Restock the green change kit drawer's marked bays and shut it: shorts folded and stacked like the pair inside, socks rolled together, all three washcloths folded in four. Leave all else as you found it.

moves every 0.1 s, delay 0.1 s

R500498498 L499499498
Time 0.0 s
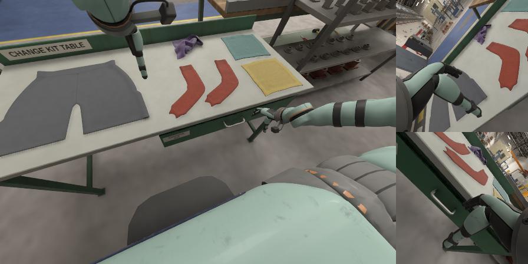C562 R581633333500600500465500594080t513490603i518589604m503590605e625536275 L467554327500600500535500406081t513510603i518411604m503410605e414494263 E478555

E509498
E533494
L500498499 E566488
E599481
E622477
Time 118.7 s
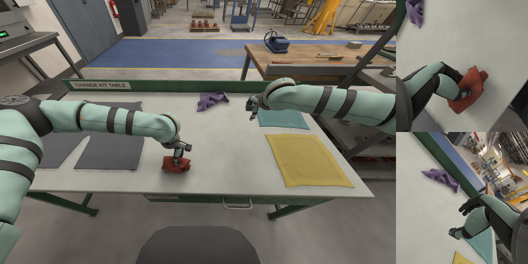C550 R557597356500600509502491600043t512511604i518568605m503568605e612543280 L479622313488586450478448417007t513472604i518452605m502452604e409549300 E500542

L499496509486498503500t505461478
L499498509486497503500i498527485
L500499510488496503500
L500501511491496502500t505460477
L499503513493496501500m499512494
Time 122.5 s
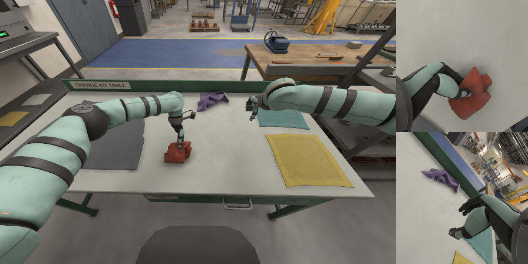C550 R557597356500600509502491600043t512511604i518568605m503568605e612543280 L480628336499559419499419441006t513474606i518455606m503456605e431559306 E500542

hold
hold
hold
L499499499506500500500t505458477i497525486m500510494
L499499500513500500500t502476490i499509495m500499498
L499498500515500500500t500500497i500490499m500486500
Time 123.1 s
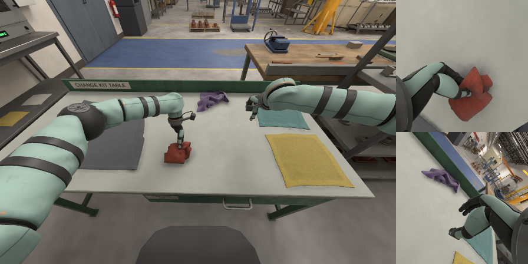C550 R557597356500600509502491600043t512511604i518568605m503568605e612543280 L480628336498564423499423436006t513475606i518455606m502456605e429558305 E500542

L499498500515500500500t500510498i500483499m501483500
L500499500515500500500t500512499i500484498m501484500
L500499500515500500500t500512499i499487498
L499498500514500500500t500508499i500496499m501497500
L499498500514500499500t500505500i500500501m500501500
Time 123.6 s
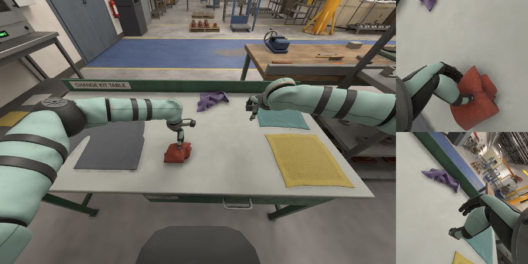C550 R557597356500600509502491600043t512511604i518568605m503568605e612543280 L480629338499583445498445417037t513485604i518435604m503435605e421553304 E500542

L500499500515500499500t500499500i500500501m499500500e493493498
L500498500515500500500t501487499i500505500m500502499
L499498500515500500500t502475496i500512498m500506499
L499499500515500500500t503468490i499518495m501509497
L499498500514500500500t502479494i499512497m500508499
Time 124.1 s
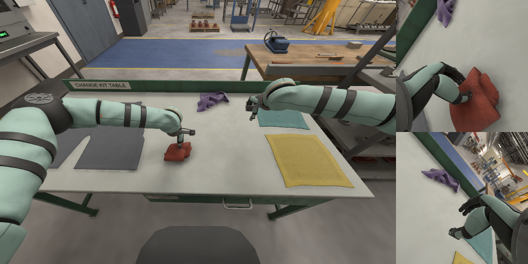C550 R557597356500600509502491600043t512511604i518568605m503568605e612543280 L480629339500596471498471404018t514472602i518443604m503440604e416549303 E500542

L500497499513500500500t500494499i500504500
L500495499510500500500t500502502i500501501m500501501
L499493499506501500500t499504503i500501501
L499489498505502500500t499504502m500501500
L500485498506502500500t499504502i500499500m500501501
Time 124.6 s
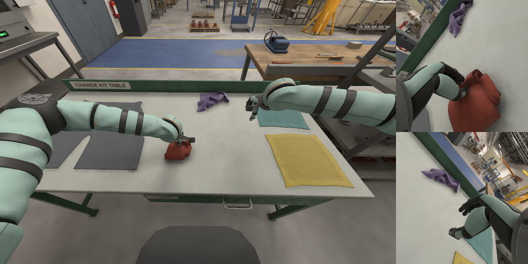C550 R557597356500600509502491600043t512511604i518568605m503568605e612543280 L480627340500599489497489401008t513466602i517447604m504445604e414549302 E500542

L500482498508503500500t500503501
L499479498509504499500t500503501
L499480498508504499500t500509502i501497501m500498501
L499483498507503500500t500514501i501492501m500492500
L500488498506502500500t500513501
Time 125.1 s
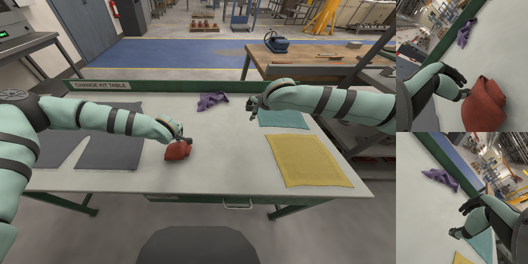C550 R557597356500600509502491600043t512511604i518568605m503568605e612543280 L480618340501600504490504401016t513473604i518444605m504444605e410545301 E500542

L500493498
L499496499501500500500
hold
hold
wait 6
L496496498i500499500
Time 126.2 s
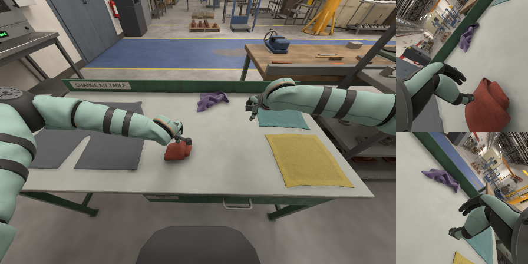C550 R557597356500600509502491600043t512511604i518568605m503568605e612543280 L480615340501600508489509401033t513484605i518438605m503437605e408544300 E500542

L492492497500501500500t500501500m500499500
L485486495499502500500
L478481494498502500500t500502500i500499500m500499500
L472477493497502500500t500501500m500499500e476480482
L469474492497502501500t500502500i500498500m500498500e474478478
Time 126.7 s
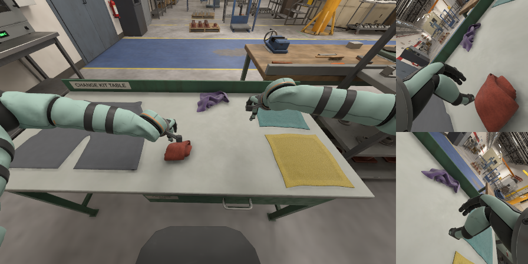C550 R557597356500600509502491600043t512511604i518568605m503568605e612543280 L472609338501600506486507401036t513485605i518437605m503437605e402540296 E500542

L468473492497503501500t500501500e473478474
L468473492497503500500t500501500
L471476492497502500500t500501500
L476479494498502501500
L483485496
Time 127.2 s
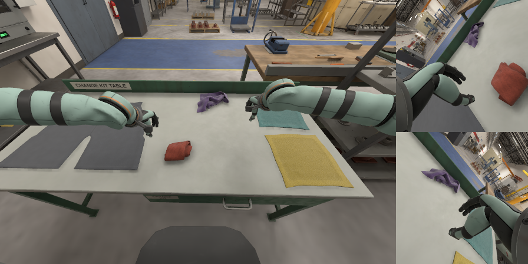C549 R557597357500600509502491600043t512511604i518568605m503568605e612543280 L455596335501600502482502402039t513486605i518435605m503435605e387530282 E500542

L490491497499501500500
L496495498
hold
hold
hold
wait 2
